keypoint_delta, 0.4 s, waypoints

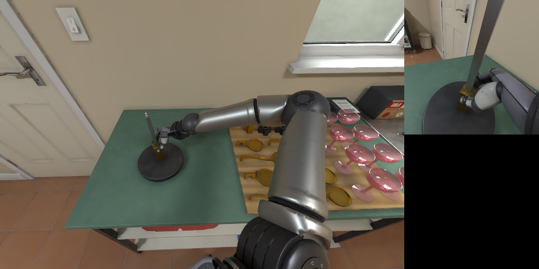R -174 477 393, -48 82 -32, -55 1 84, 19, tips 13 23 104, 20 54 105, 5 55 105, -8 36 46. Base. Head -37 46. Camera 577, 0 72 69, 100 0 0

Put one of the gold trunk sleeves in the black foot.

R499501500505499494497499506t500495500i500504500m500504500r500500500 B500500500
